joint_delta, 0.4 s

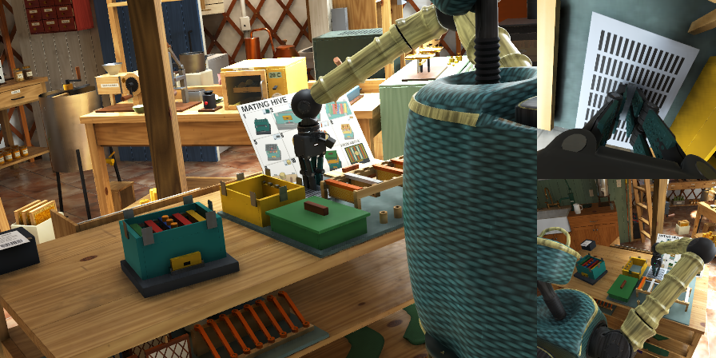R joints 125 29 37 93 -56 -59 42, 811 -201 50, 0 0 -100, 3 100 0, 12. Torso joints 597. Base. Camera -737 1053 654, 78 -56 -28, -60 -79 -10

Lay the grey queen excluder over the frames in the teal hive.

R533475458500551518472489 B500500500
